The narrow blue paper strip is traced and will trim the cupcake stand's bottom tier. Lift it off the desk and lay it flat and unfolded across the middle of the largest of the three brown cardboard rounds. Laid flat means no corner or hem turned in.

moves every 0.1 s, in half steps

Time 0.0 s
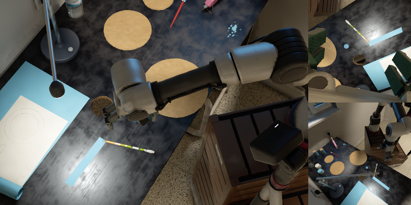C565 R497846393500600500403500476112

R503496499500500500460
R496508498497504501460
R486526496496510500460
R476550496493518501500
R465568496490522502500
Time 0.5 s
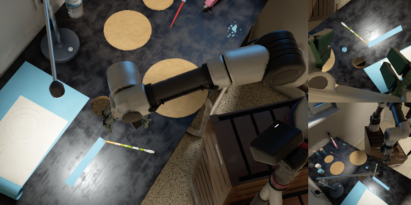C565 R493852393500600497402500483096

R459580495488528503460
R452590495488532503460
R450596494485534504460
R450598496485534504472
R450598496485534504500
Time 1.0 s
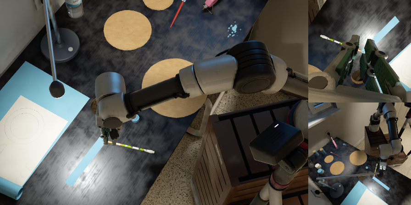C565 R479879392495599485401497514014

R449598493485534504500
R448596495485534504500
R445594496484534506500
R445592496486534507500
R448586495487532505500
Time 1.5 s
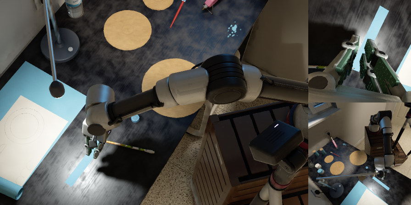C565 R465905390486596475410498544014

R456572496488528503500
R462558497489522504500
R473540497494514504500
R482526497
R490512498499502502500
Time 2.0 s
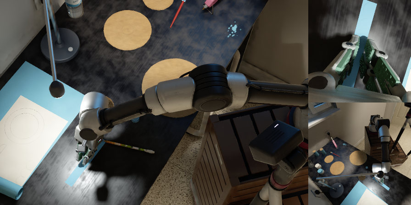C565 R457918390481594472417500556014

hold
hold
hold
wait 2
R503494497
hold
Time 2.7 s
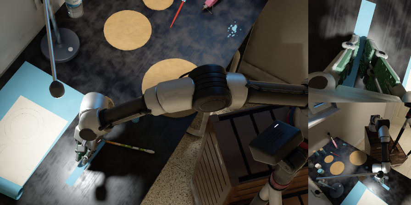C565 R456918390481594472417500556014

hold
hold
R503498497
R506500496
R509502495
R509504495
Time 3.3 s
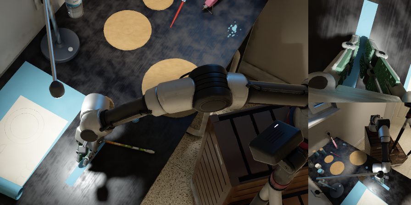C565 R457919389481594472417500556014

R506508496
R503510497
R503508499
R503508499
R502508501
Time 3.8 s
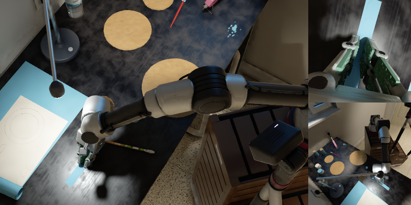C565 R458922389481594472417500556014

R500508500
R501496498
R503496499
hold
hold
hold
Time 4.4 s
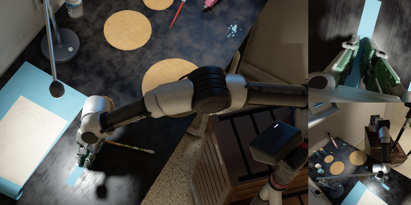C565 R458922389481594472417500556014

hold
R502498501
R502500505
R502500520
R502500540
R504500567
R505500589
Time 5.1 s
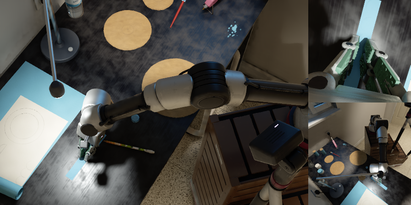C565 R458922395481594472417500556014

R506500603
R505500605
R507500595
R506500581
R504500556
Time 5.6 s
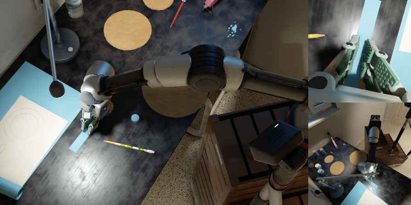C565 R459922422481594471417500556014

R502500536
R504492517
R506484511500500500525
R519482526
R533486549
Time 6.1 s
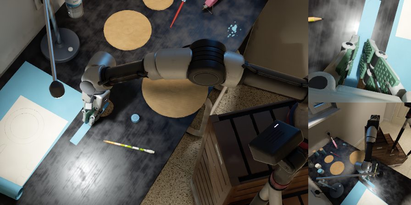C565 R460920429481594471417500556014

R541494561
R538502558
R526502535
hold
hold
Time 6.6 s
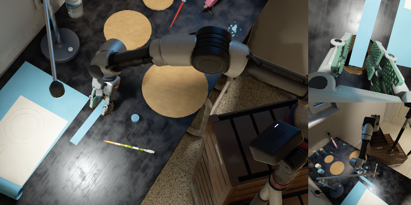C565 R468920440481594471417500556039

R501496498
hold
hold
R501500498
R499504497
R499506497502498501500
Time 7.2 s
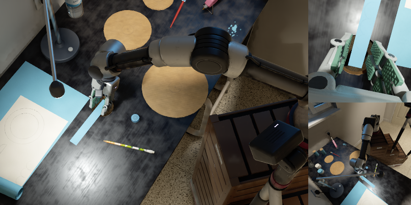C565 R467921440481594471417500556039

R501508498
R503508499
R503508499
R503504499
hold
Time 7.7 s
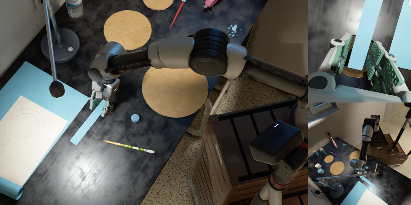C565 R467924440481594472416500555039

R501498498
R501498498500500500490
hold
hold
hold
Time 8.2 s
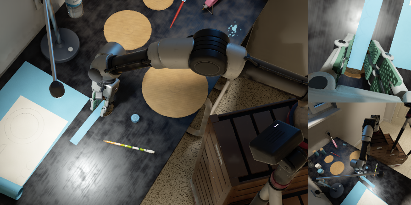C565 R467924440481594472416500555029

hold
hold
hold
hold
hold
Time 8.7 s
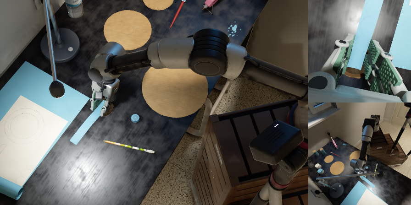C565 R467924440481594472416500555029

hold
R503484499
R503470499
R504454500
R510442502
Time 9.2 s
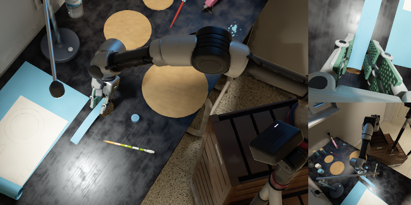C565 R468918440481594472416500555029

R518440503
R522448505
R515470504
R508488501
R503496499
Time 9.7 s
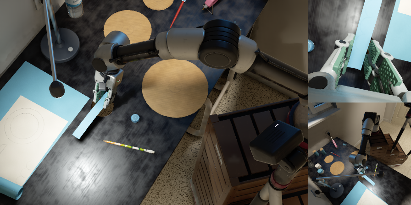C565 R471910441481594472416500555029

hold
hold
hold
hold
hold
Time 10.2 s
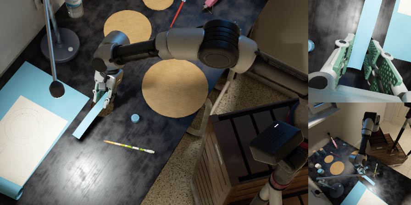C565 R471910441481594472416500555029

hold
R522496509
R546496520
R567494531
R581494535503500499500
R591494541
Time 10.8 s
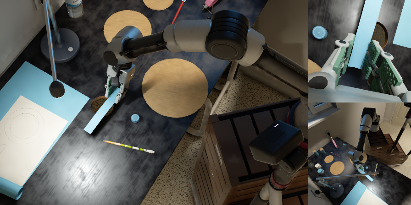C565 R483909447481594472417500555029

R596494541503500497500
R598494545
R597496542
R597496544502500496500
R597496544
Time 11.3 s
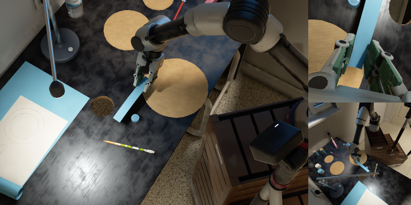C565 R508909458482595474417500555029

R597494544503500497500
R598496545
R597498544503500497500
R595504543
R583518536503498497500
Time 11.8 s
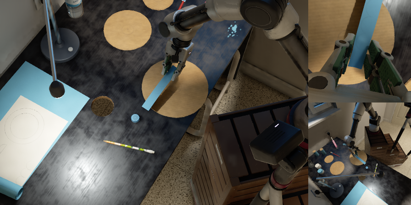C565 R531909469483595475417499556029

R565536530
R542544518502500496500
R522544509
R510532502
R504518502503500499500
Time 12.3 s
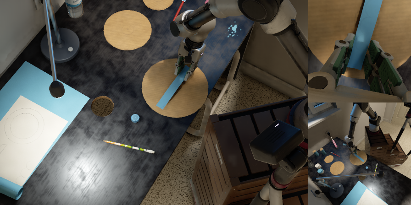C565 R543920475485596476417500555029

hold
R501500498
hold
hold
R501496498500500500521
hold
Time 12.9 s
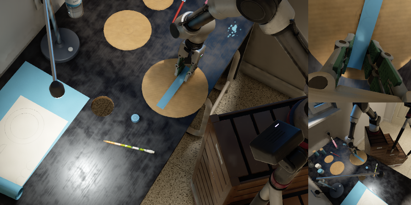C565 R543921475485596477417500555029

hold
hold
hold
hold
R503494499
R503478499
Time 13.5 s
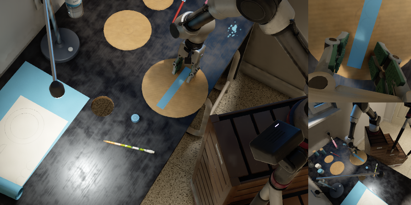C565 R543920475485596477417500555050

R504458502
R505436504
R508422508
R512414514
R514416517
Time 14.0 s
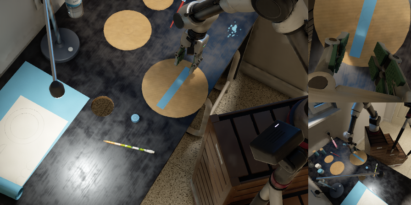C565 R544907476485596477417500555050

R514430517
R512448514
R508470508
hold
hold
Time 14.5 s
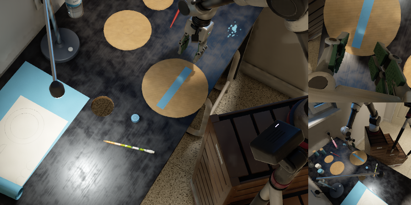C565 R547893480485596477417500555050

hold
hold
hold
hold
hold
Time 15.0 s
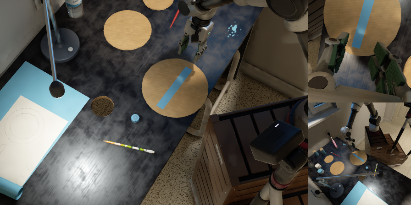C565 R547893480485596477417500555050

hold
hold
hold
hold
hold
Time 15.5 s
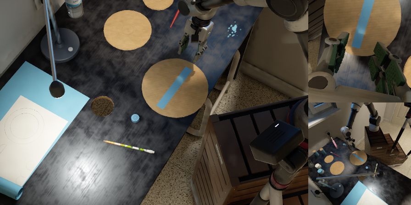C565 R547893480485596477417500555050

done
